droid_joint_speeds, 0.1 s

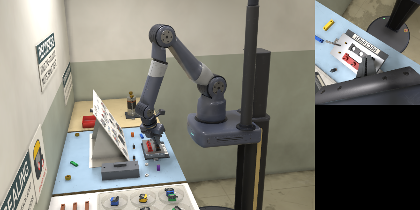R joints -15 50 108 -21 46 164, 336 18 69, -30 -35 -89, -76 65 0, 3. Torso joints 581. Base. Camera 562 1568 771, -14 -94 -31, -99 15 -2

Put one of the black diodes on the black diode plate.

[0.01, -0.05, 0.00, 0.04, 0.07, -0.05, 0.87, 0.000, 0.000, 0.000, 0.00]
